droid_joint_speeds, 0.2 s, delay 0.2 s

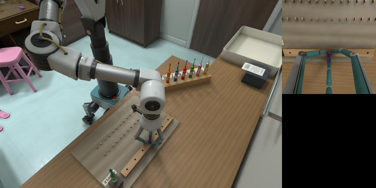R joints 65 57 -80 81 78 -76 -24, 594 -464 36, 0 0 -100, 67 74 0, 22, tips 0 -17 200, 16 9 200, -15 9 200. Torso joints 395. Base. Camera 724 -790 724, -31 60 -74, 89 45 -1

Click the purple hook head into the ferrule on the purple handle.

[0.00, 0.00, 0.00, -0.01, 0.00, 0.00, 0.00, 1.00, 0.000, 0.009, 0.000, -0.009, -0.005, 0.000, 0.009, -0.005, 0.000, 0.000, 0.000, 0.000, 0.00]
